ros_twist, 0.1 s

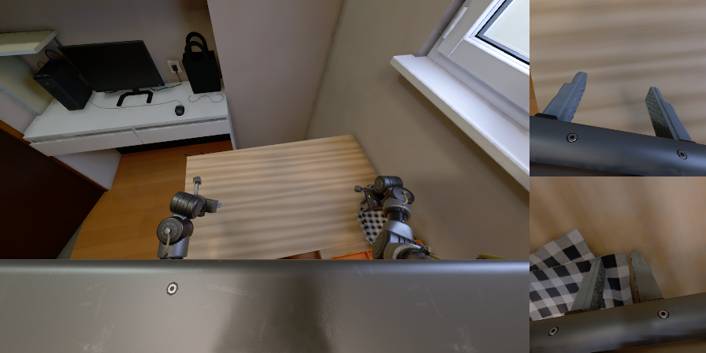R 457 -494 18, -4 0 -100, 100 -7 -4, 32. L 419 233 146, 42 -3 -91, -17 -98 -5, 70. Base. Head 0 58. Camera 119 0 844, 53 0 -85, 0 -100 0

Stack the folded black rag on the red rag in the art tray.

right_twist: {linear: {x: 0.002, y: 0.003, z: -0.025}, angular: {x: 0.00, y: 0.00, z: 0.00}}
right_gripper: {position: 0.032}
left_twist: {linear: {x: 0.000, y: 0.000, z: 0.000}, angular: {x: 0.00, y: 0.00, z: 0.00}}
left_gripper: {position: 0.070}
cmd_vel: {linear: {x: 0.000, y: 0.000}, angular: {z: 0.00}}
head: {pan: 0.00, tilt: 0.00}
